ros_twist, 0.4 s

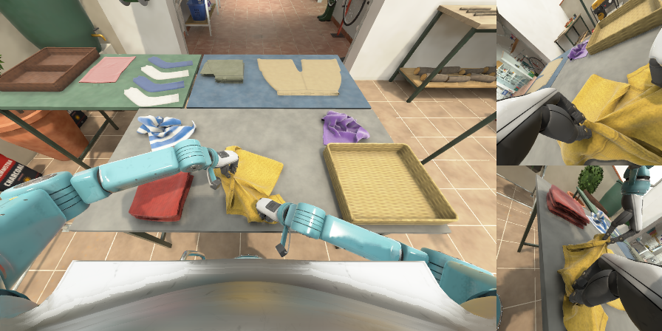R 291 -59 838, 0 0 -100, 73 68 0, 0, tips 14 40 125, 22 50 126, 5 52 126. L 438 68 899, 0 0 -100, -75 66 0, 1, tips 17 -35 126, 22 -53 126, 4 -50 127. Base. Head 0 56. Camera 114 0 1432, 56 0 -83, 0 -100 0

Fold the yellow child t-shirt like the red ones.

right_twist: {linear: {x: 0.000, y: 0.000, z: 0.000}, angular: {x: 0.00, y: 0.00, z: 0.00}}
right_gripper: {position: 0.000}
right_thumb: {thumb_x: 0.000, thumb_y: 0.000, thumb_z: 0.000}
right_index: {index_x: 0.000, index_y: 0.000, index_z: 0.000}
right_middle: {middle_x: 0.000, middle_y: 0.000, middle_z: 0.000}
left_twist: {linear: {x: 0.029, y: 0.039, z: 0.005}, angular: {x: 0.00, y: 0.00, z: 0.00}}
left_gripper: {position: 0.000}
left_thumb: {thumb_x: -0.003, thumb_y: 0.009, thumb_z: 0.003}
left_index: {index_x: -0.001, index_y: -0.005, index_z: 0.002}
left_middle: {middle_x: 0.000, middle_y: -0.003, middle_z: 0.002}
cmd_vel: {linear: {x: 0.000, y: 0.000}, angular: {z: 0.000}}
head: {pan: 0.00, tilt: 0.00}
